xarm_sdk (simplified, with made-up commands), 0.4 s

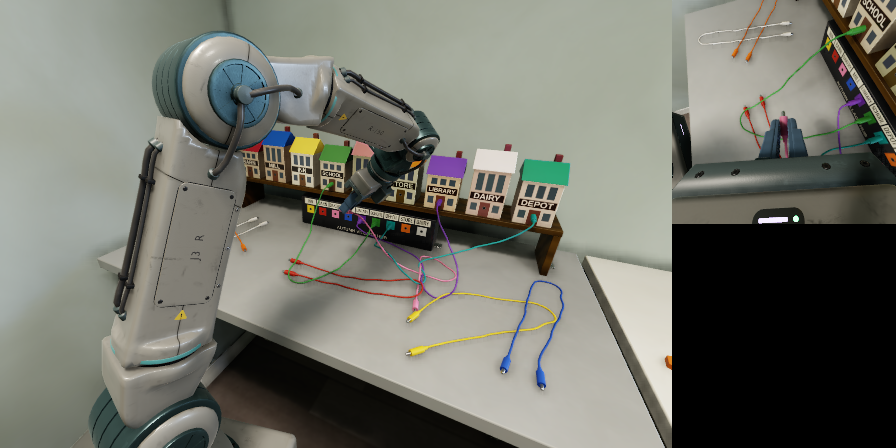R 519 -144 171, 29 57 -77, 89 -45 0, 10. Base. Camera -112 -253 430, 88 19 -43, 21 -98 1
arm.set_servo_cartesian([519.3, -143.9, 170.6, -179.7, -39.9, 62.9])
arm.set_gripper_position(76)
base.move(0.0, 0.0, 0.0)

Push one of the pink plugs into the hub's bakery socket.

arm.set_servo_cartesian([564.1, -119.6, 173.5, -179.9, -39.9, 45.7])
arm.set_gripper_position(0)
base.move(0.1, 0.0, 0.0)
